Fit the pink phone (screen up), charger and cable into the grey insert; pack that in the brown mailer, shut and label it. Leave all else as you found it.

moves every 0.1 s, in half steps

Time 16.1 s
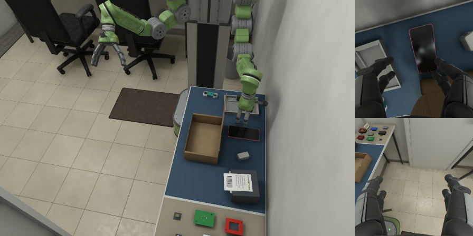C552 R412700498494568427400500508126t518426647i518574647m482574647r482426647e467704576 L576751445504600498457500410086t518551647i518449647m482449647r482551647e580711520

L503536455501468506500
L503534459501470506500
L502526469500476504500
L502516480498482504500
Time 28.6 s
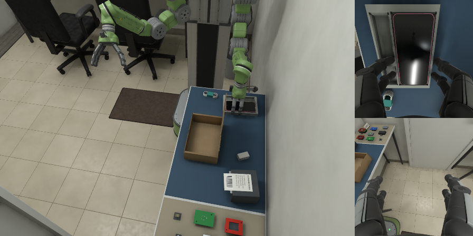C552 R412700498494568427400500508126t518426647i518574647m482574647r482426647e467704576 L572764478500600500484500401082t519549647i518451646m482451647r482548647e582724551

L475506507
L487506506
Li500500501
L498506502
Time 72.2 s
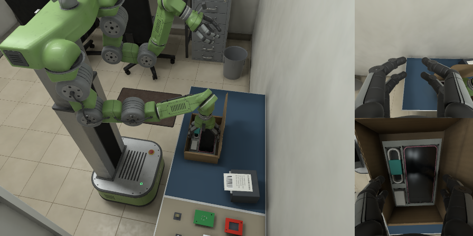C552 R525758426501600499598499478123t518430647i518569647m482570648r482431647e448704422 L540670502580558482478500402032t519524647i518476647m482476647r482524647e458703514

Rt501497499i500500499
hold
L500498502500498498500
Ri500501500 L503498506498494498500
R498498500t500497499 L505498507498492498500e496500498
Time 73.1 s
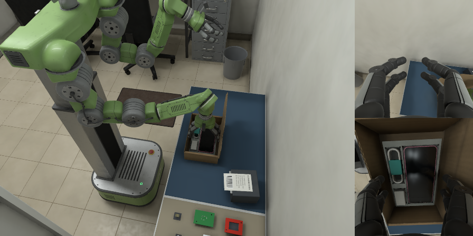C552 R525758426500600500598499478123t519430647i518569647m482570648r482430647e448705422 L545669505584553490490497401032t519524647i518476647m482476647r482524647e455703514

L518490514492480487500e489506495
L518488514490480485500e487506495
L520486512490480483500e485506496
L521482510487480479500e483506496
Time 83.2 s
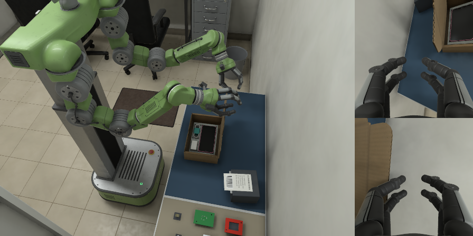C552 R552694419592538507537408508032t518476646i518524647m482524647r482476647e433718418 L565727474538571440413550504032t519524647i518476647m482476647r482524647e469710514

R478512505
R482516504
R484520504r500495501
R484524502r500492501
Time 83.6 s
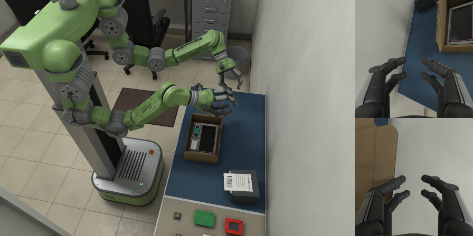C552 R548696419592537507537407508032t518476646i518524647m482524647r482484645e429719418 L564727474538571440413550504032t519524647i518476647m482476647r482524647e469710514

R482528504r500489502
R478532505r500485503
R472540505r500482503
R471548508t500496501r500478504
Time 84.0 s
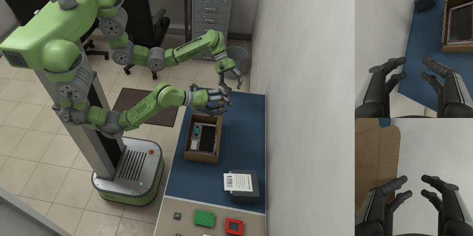C552 R542697420593537507536407509028t518480645i518524647m482524647r482489644e423721419 L564726474538571440413550504032t519524647i518476647m482476647r482524647e469710514

R471556508t500494502r500475504
R473564507t500492502r500470505
R480576504t500490503r500467505
R490578503t500490503r500464505
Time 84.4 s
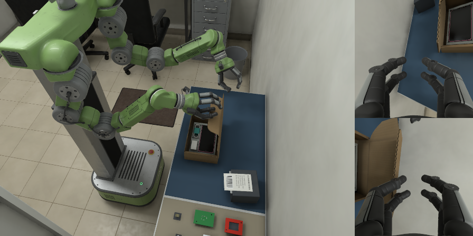C552 R535706422592539507539408509033t518475647i518524647m482524647r482477647e414724419 L564726474538571440413550504032t519524647i518476647m482476647r482524647e469710514

R494548501t500499500r500477501
R490536499t500503499r500485500
R495506493502496502500r500487500
R504480483505492507500r500487501
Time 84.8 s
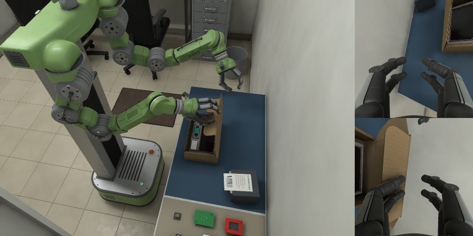C552 R534711422592538508538408509033t518475647i518524647m482524647r482470647e410726419 L564726474538571440413550504032t519524647i518476647m482476647r482524647e469710514

R512462468507490511500
R514460450512490515500r500495501
R509478422519492520500r500500501
R502496401525496525500r500504501
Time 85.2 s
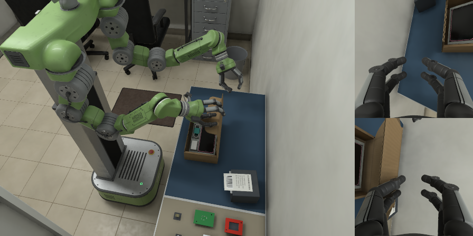C552 R536705412586547518548412503032t518476647i518524647m482524647r482462648e421720415 L565727474538571440413550504032t519524647i518476647m482476647r482524647e469710514

R499506391527500527500r500507500
R499508391525500527500r500507499
R501510391525498527500r500508499
R503512393525500527500r500508499
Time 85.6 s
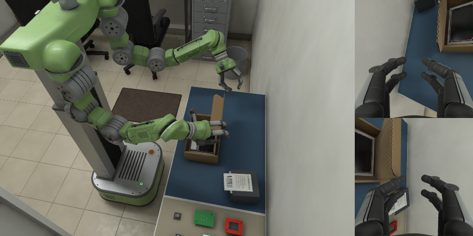C552 R536707389575559529564424488032t518476647i518524647m482524647r482470648e432711403 L565727474538571440413550504032t519524647i518476647m482476647r482524647e469710514

R506524401525502527500
R512542412523504527500r500503499
R517564438517506526500
R520578465511506523500
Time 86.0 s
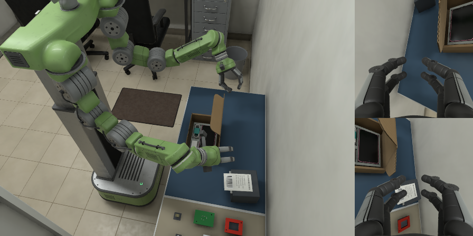C552 R539716370563567539577442475032t518476647i518524647m482524647r482476647e442702390 L565727474538571440413550504032t519524647i518476647m482476647r482524647e469710514

R518570486506506517500
R513550494503504512500
R506526499501504506500
hold
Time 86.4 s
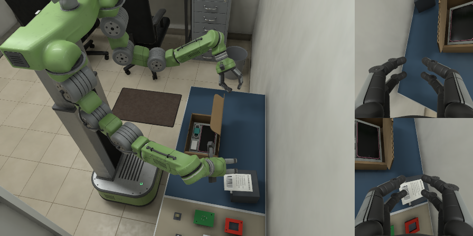C552 R542727368558571540582450470032t518476647i518524647m482524647r482476647e446701388 L565727474538571440413550504032t519524647i518476647m482476647r482524647e469710514

hold
hold
hold
hold
hold
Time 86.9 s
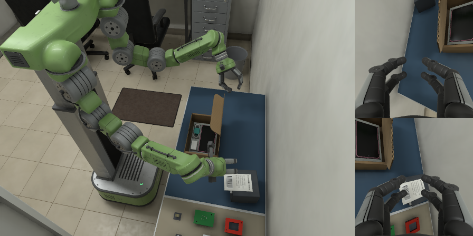C552 R542727368558571540581450470032t518476647i518524647m482524647r482476647e446702388 L565727474538571440413550504032t519524647i518476647m482476647r482524647e469710514

R500498502
hold
R498498502
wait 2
R504502518 L496504482500502500500
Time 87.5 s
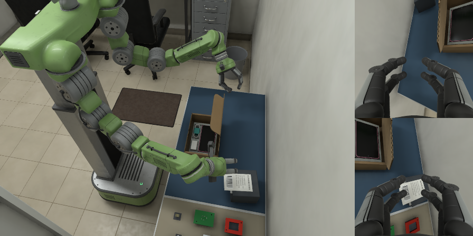C552 R542727368558571540581450470032t518476647i518524647m482524647r482476647e446702388 L565727474538571440413550504032t519524647i518476647m482476647r482524647e469710514

R510506535502500498500 L494506466
R507504541 L488506465
R498502536 L483502472
R485498526e488514514 L474498485
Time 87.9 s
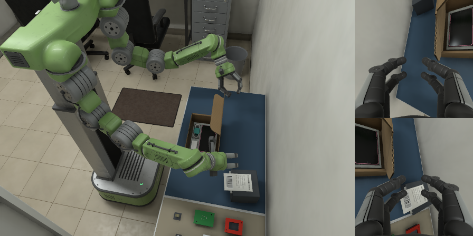C552 R543728375559570540581450469032t518476647i518524647m482524647r482476647e445704392 L563728467537571440413549505032t519524647i518476647m482476647r482524647e467711512

R472498516500502500500e481516512 L468496498500496498500
R465498510500508500500e470520518 L464500504500488500500
R465498512500518500500e463522525 L466500504498482500500
R467500514500524500500e457524531 L466500502498476500500
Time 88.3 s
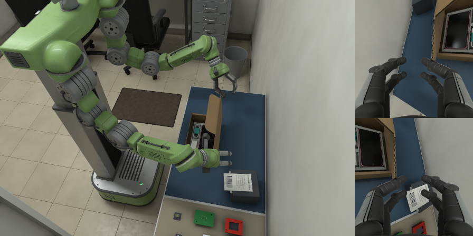C552 R537728377561571536579450465031t518477646i518524647m482524647r482476647e438708396 L556728467542571443413550498030t518522646i518476647m482476647r482524647e460715512

R470500518502526500500e458522533 L466500498500474500500
R475502525502518500500e463518531 L466502488500482500500t501503501
R480502531500510500500t502497501e473514525 L470502482500490500500t501504501
R484502532500506500500e478512521 L473502477t501504501
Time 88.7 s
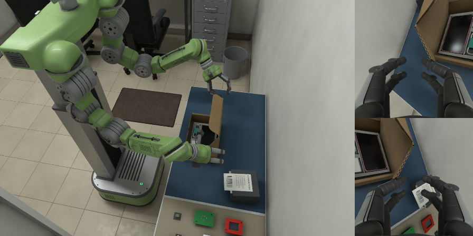C552 R532729381565571528574450455031t518477646i518524647m482524647r482476647e430712403 L550728467549571449414550488030t518523646i518476647m482476647r482524647e451717511

R488504532t501497500e482510518 L475504475
R492504533500498500500e488506514 L481506474498502500500
R496504531500494500500t500498500e495502509 L485504474498508500500
R501504524500484500500e509498495 L493504479500518500500
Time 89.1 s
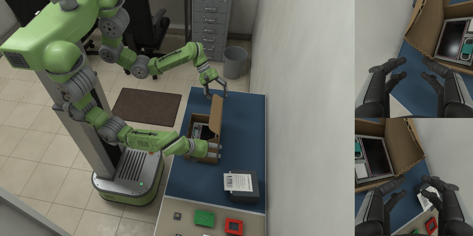C552 R530730387565571528574450455032t519476646i518524647m482524647r482476647e428713406 L546729461548571448414550489032t519524647i518476647m482476647r482524647e449719510

R506502517500472500500t500498501e526490483 L500502484500528500500
R510502513500462500500e539484473 L504504485500538500500
R511504511500456500500 L506504485500542500500
R512504513500456500500 L506504485500544500500
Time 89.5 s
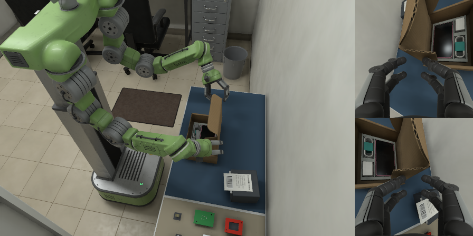C552 R532730390555571544583450476032t519476646i518524647m482524647r482476647e435710401 L546730458533571438414550511032t518524647i518476647m482476647r482524647e456716510

R512502513500456500500 L504502485500544500500
R510502515500456500500 L502502484500544500500
R508502515500456500500t500498501 L502502484500544500500
R508502515500458500500 L502502486498542500500
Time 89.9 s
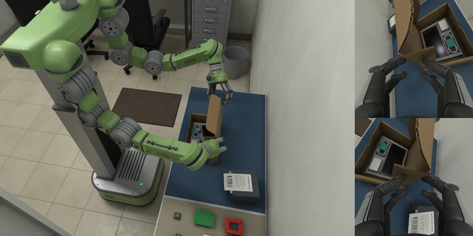C552 R534731393538571560586450504033t519475647i518524647m482524647r482476647e445704395 L547731454511571430422550539033t518525647i518476647m482476647r482524647e467710509

R508502515500462500500 L500502486500538500500
R496508515500472500500 L491508491500528500500
R481516512500484500500t500501500 L479516496500516500500
R471522512500494500500 L468522502500506500500t500499500
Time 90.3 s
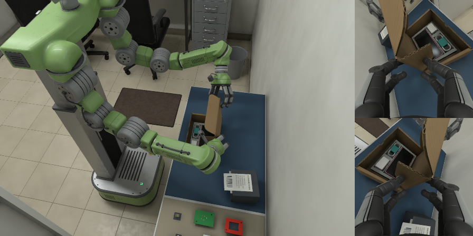C552 R533733396524571567584450523034t518474647i518525647m482524647r482476647e451699393 L545733452495571429432550554034t519526647i518476647m482476647r482524647e473707508

R465524512500498500500 L462524503
R463528511t500501500 L462528505
R467532508 L466532506
R473536507t501501499 L472536505
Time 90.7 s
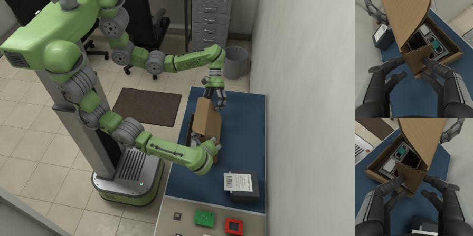C552 R526739398523570567583450524034t518475647i518526647m482524647r482476647e446704395 L538739453495571429433550555033t518525647i518475647m482476647r482524647e467712509

R477538507t501501499i500498499 L476538505t500499500
R480538504i500497499 L480538504
R484534504t500501500 L486534504i500502499
R490522503i500496500 L492522503t500499499
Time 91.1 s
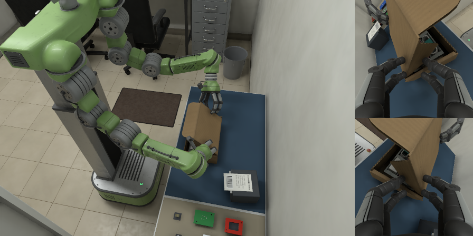C552 R522747399523570567583450523035t519475646i518526646m482524647r482476647e442708397 L534746454495571429433550555035t518525647i518474647m482476647r482524647e462716510

Rt500502500 Li500503499
Ri500495500 L498500500t501498499
R498502502 Lt501497500
R498500498t500499499i500499499m500503500r500497500 Lt500497499i500505499m500505499r500496499
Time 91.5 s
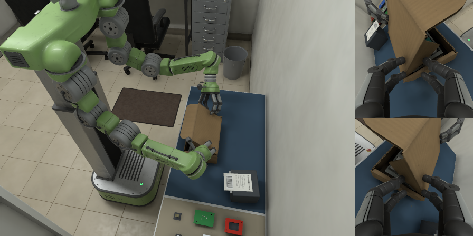C552 R522747399524570567583450524035t519475647i518526647m482525647r482476647e441709397 L534747454495571429433550555035t519526647i518475647m482476647r482524647e462716510

R500496482t500493499i500505499m500509500r500491500 Lt500494498i500509497m500510497r500491497
R500484466496504500500t500485499i500513499m500517500r500486500
R490452471487508495500t500483500i500515500m500514500r500487500 Lt500494499i500509498
R479422492478514488500t500490500i500510500m500508500e460496523 Li500507499m500507498r500497500
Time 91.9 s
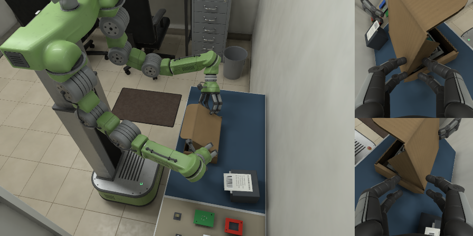C552 R522744393526573564583450523058t519461646i518536646m482538647r482464647e441707396 L534747454495571429433550555029t518523646i518478645m482479646r482516644e462716510

R471402514472516483500t500498500m500502500e450502538
R469396526470516483500e451502544 Lt500498500i500503500m500503500r500501501
R468402538468518488500 Lt500499500i500502500m500502500r500503501
R472416552467518492500 Lt500500499i500501500m500501500r500504501
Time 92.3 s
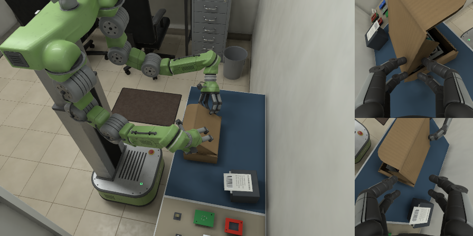C552 R516723397542581542581446524065t519459646i518540646m482540647r482460647e430707405 L534747454495571429433550555029t518523646i518477646m482479646r482516645e462716510

R477448575470514504500 Lt500501500i500501500m500499500r500504501
R481482597474512515500 Lr500504501
R487502606476510521500e503492544 Li500500499
R489510606477510523500e515492541 Lt500501500
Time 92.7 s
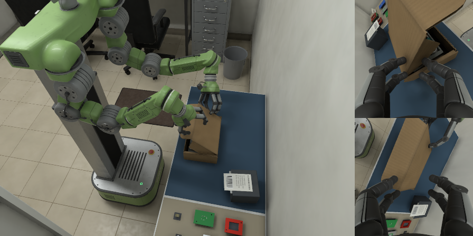C552 R512717415538590520587458526065t519459646i518540646m482540647r482460647e427705415 L534747454495571429433550555031t518523646i518476646m482479646r482520646e462716510

R496520597481510522500e523490538 Lr500502500
R502528586486510520500
R508536569492508517500 Lt500499500i500504500m500503500r500498500
R511538555494508515500 Lt500495499i500508498m500507498r500493498
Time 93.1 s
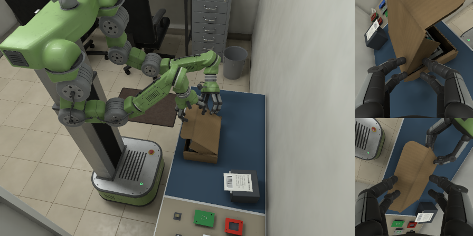C552 R512724433524597506594475524065t519459646i518540646m482540647r482460647e431703422 L534747454495571429433550555032t518524646i518476646m482478646r482521646e462716510

R508538531497504510500 Lm500508498
R501536510499502506500 L498500500
R498532500 L506496515t500497499i500505499m500505498r500499500
R498528498500500502500 L519490528502504496500t500499500i500502500m500502499r500503501
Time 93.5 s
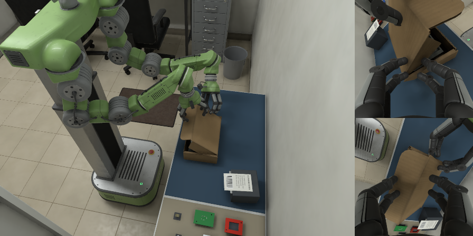C552 R513731438519598504596481522065t519459646i518540646m482540647r482460646e434704424 L535747455495571430433550555025t518522646i518481645m482483645r482515644e462715510

R500520500 L540484517500514486500i500500501m500498501r500505502
R500514500 L556484499499526476500t500503501i500494502m500493502r500508502
R502508498 L563484486498532468500
R502506498 L562484478498532466500i500496501m500495501
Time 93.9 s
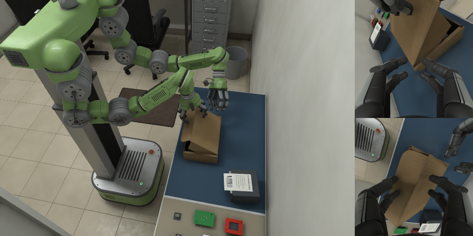C552 R514734438518598504596482522065t519459646i518540646m482540647r482459646e434706424 L546744457494571430451559564030t518523646i518478646m482478646r482522646e473711510

R500504498r500502500 L555488473498532466500
R498504498 L548492464498532466500
R498506498 L530502450498532466500
R500506498 L516512434498530468500
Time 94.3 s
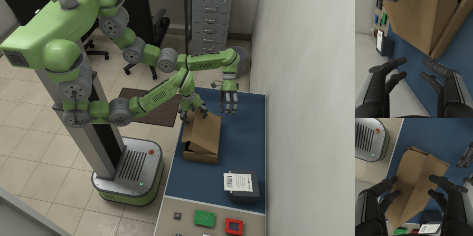C552 R514735438518598504596482522065t519459646i518540646m482540647r482459646e434706424 L556743449494571430483569571031t518524646i518476647m482476647r482523646e484706506

R500506498 L505520423498528468500
R500504498r500503501 L498522420498528470500
L492526420499526472500
L489526425497524474500
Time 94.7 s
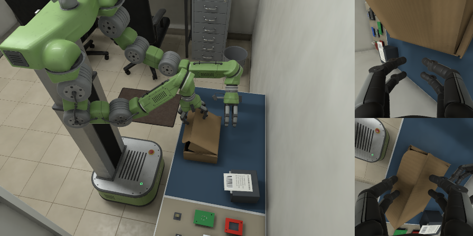C552 R514736438518598504596482521065t519459646i518540646m482540647r482459647e434707424 L556748432494571430513570570031t518524646i518476647m482476647r482523646e486706498

L483530440497520478500
Rr500503500 L478528454498514482500
Rr500504500 L473518477499508490500
L473506495
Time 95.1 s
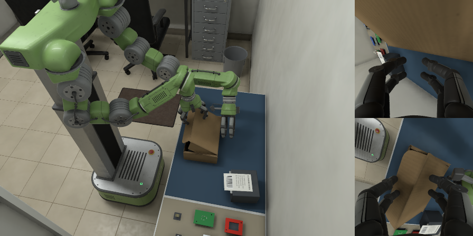C552 R514736437518598504596482521065t519459646i518540646m482540647r482459647e434707424 L552754423495571430530568567031t518524646i518476647m482476647r482523646e483709494

L482500502
hold
hold
Rr500504499
hold
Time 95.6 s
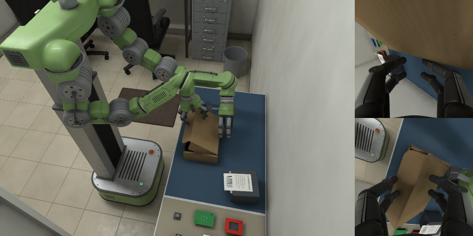C552 R514736437518598504596482521065t519459646i518540646m482540647r482460647e434707424 L550754423495571430530568566031t518524646i518476647m482476647r482523646e481710495

hold
R504508500
R508516499
R512518497
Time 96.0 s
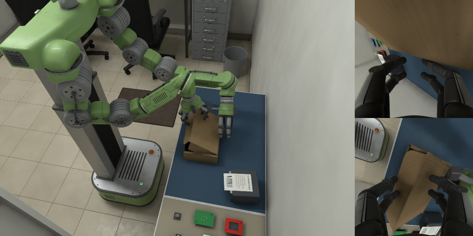C552 R515738437518598504596482521065t519459646i518540646m482540647r482459646e434708424 L550754423495571430530568566031t518524646i518476647m482476647r482523646e481710495

R514514496
R518512496
R518512496r500506501
R512514497 Lt501500500
